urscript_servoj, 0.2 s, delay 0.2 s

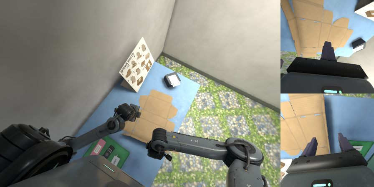R joints 61 17 -116 119 -75 -39 94, 185 -76 990, -1 -3 -100, -98 -18 2, 70. L joints -18 15 -32 129 24 -89 -70, 319 116 1056, 26 -13 -96, 96 17 24, 0. Torso joints 667. Base. Camera 209 28 1774, 32 18 -93, 49 -87 0
servoj([1.0732, 0.2886, -2.0213, 2.0847, -1.3166, -0.6853, 1.6405]) # right
rq_move(66) # right
servoj([-0.3177, 0.2598, -0.5587, 2.2559, 0.4143, -1.5557, -1.2200]) # left
rq_move(255) # left
set_torso([0.667])
set_base([0.000, 0.000, 0.0000])

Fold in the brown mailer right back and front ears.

servoj([-0.3161, 0.2614, -0.5603, 2.2562, 0.4143, -1.5563, -1.2173]) # left
rq_move(254) # left
set_base([-0.003, -0.042, 0.1686])
